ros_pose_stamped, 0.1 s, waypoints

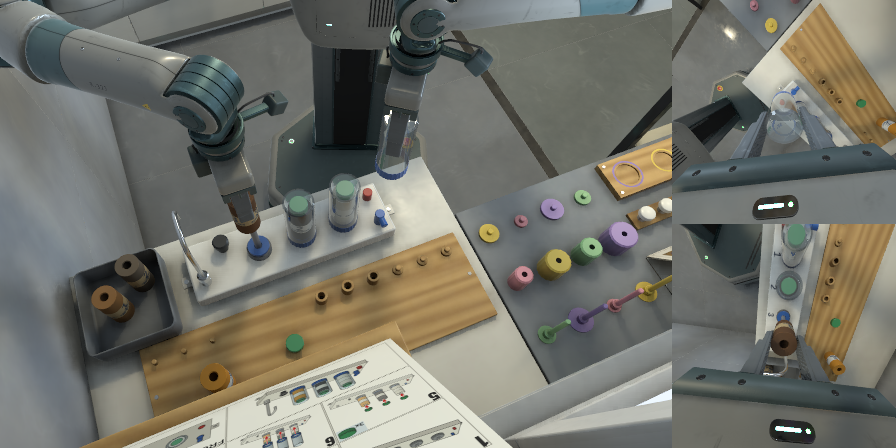R 551 -204 240, 0 0 -100, 93 38 0, 43. L 444 49 285, 1 0 -100, 97 -24 0, 58. Base. Camera 933 -56 964, -43 1 -90, -1 100 1
right_pose: {position: {x: 0.5508, y: -0.2038, z: 0.2401}, orientation: {x: 0.557, y: 0.831, z: 0.001, w: 0.001}}
right_gripper: {position: 0.0434}
left_pose: {position: {x: 0.4440, y: 0.0492, z: 0.2848}, orientation: {x: 0.787, y: 0.617, z: 0.002, w: 0.001}}
left_gripper: {position: 0.0577}
base: {forward: 0.0000, left: 0.0000, turn_left: 0.000}

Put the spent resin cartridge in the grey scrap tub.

right_pose: {position: {x: 0.5668, y: -0.2266, z: 0.2776}, orientation: {x: 0.553, y: 0.833, z: 0.001, w: -0.001}}
right_gripper: {position: 0.0345}
left_pose: {position: {x: 0.4443, y: 0.0490, z: 0.2852}, orientation: {x: 0.784, y: 0.621, z: 0.002, w: 0.001}}
left_gripper: {position: 0.0455}
base: {forward: 0.0004, left: 0.0001, turn_left: 0.000}
